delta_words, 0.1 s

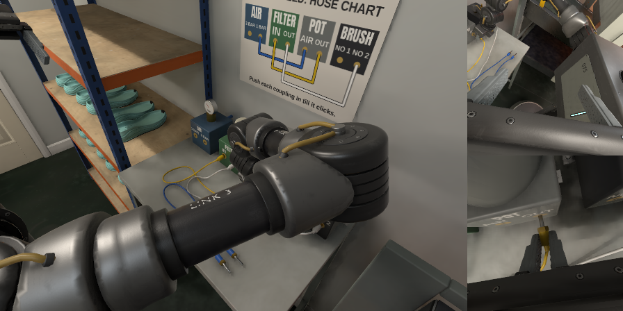R 103 574 480, 28 92 27, 70 0 -71, 14. L -409 169 457, 65 50 -57, -53 -24 -81, 110. Camera 631, 1 66 75, 100 -2 0

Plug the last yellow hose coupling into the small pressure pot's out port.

R right 7 away 7 tipaway 1 close 14 L right 1 away 1 tipaway 0
